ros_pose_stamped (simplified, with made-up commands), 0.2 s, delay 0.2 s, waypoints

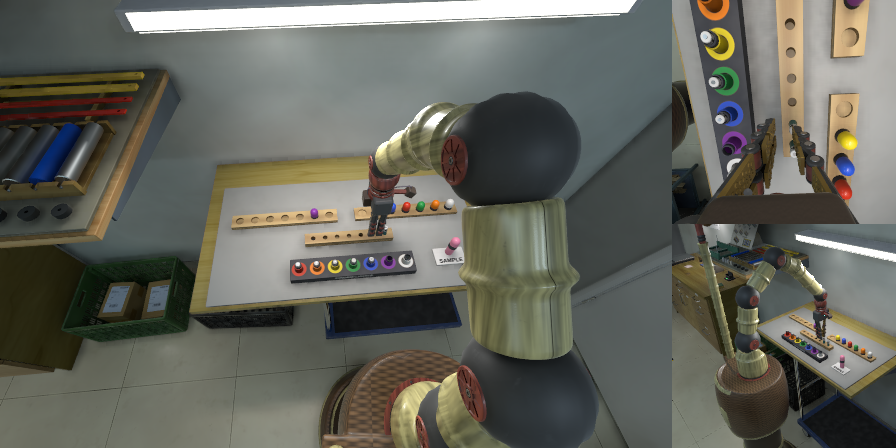R 547 89 98, -1 -1 -100, 99 12 -2, 23. Camera 51 195 861, 55 2 -83, 3 -100 0
pose: {position: {x: 0.5467, y: 0.0889, z: 0.0979}, orientation: {x: -0.664, y: -0.747, z: 0.007, w: 0.003}}
gripper: {position: 0.0234}

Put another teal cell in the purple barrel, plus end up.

pose: {position: {x: 0.5607, y: 0.0872, z: 0.0973}, orientation: {x: -0.665, y: -0.747, z: -0.001, w: -0.001}}
